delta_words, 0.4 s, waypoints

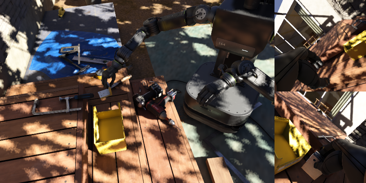R -206 804 796, -16 96 -23, -80 -26 -53, 4, tips 14 33 103, 19 50 105, 5 48 105, -10 46 102, -23 47 92. L 240 675 558, -40 89 -21, 79 45 42, 35, tips 13 -16 104, 18 -63 106, 3 -63 105, -10 -63 102, -23 -65 92. Camera 1135, -4 73 68, 100 6 0

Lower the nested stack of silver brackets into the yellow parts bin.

R right 10 up 10 near 110 ccw 20 close 4t500535478i498478489m499487493r501494498l500500500 L right 0 tipaway 0 close 1t500500500m500500500r500500500l500500500
